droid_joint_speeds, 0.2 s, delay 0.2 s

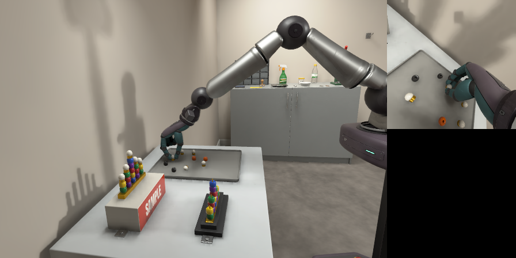R joints 14 55 4 69 -9 19 6, 740 -128 28, 0 0 -100, 98 -20 0, 8, tips 16 35 125, 24 57 126, 6 58 126, -10 40 63, -21 39 57. Torso joints 634. Base. Camera 691 768 365, -3 -96 -26, -100 5 -5

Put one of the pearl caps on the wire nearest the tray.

[-0.62, -0.35, -0.38, 0.45, -0.01, -0.07, 0.46, 1.00, 0.000, 0.000, 0.000, 0.000, 0.000, 0.000, 0.000, 0.000, 0.000, 0.001, 0.004, -0.008, -0.001, 0.003, -0.008, 0.000, 0.000, 0.000, 0.00]
